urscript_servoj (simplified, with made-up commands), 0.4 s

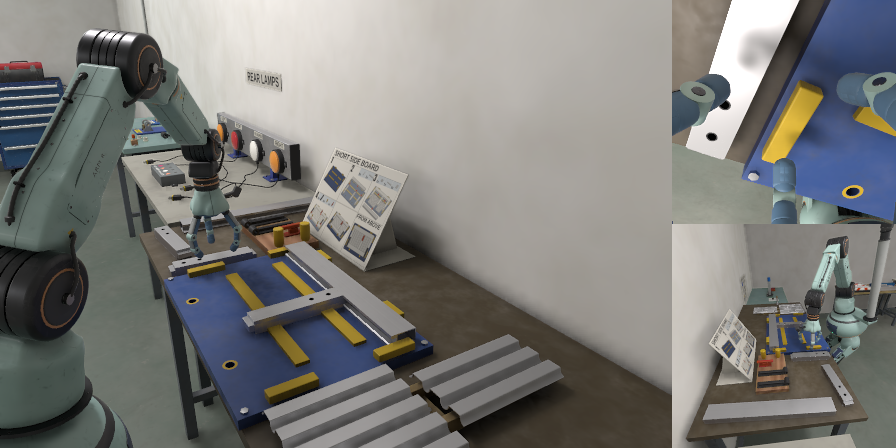R joints -36 29 93 -9 49 151, 417 307 852, 1 -1 -100, -34 -94 0, 76, tips 0 -46 146, 40 23 147, -40 23 147. Torso joints 181. Base. Camera -140 -718 1347, 64 68 -37, 72 -69 -1
servoj([-0.6240, 0.5043, 1.6201, -0.1620, 0.8622, 2.6425])
rq_move(119)
set_thumb([0.000, -0.046, 0.146])
set_index([0.040, 0.023, 0.147])
set_middle([-0.040, 0.023, 0.147])
set_torso([0.181])
set_base([0.000, 0.000, 0.0000])

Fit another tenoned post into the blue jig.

servoj([-0.6519, 0.5808, 1.4883, -0.1504, 0.9088, 2.6109])
rq_move(120)
set_thumb([0.000, -0.047, 0.146])
set_base([0.000, 0.000, -0.0002])
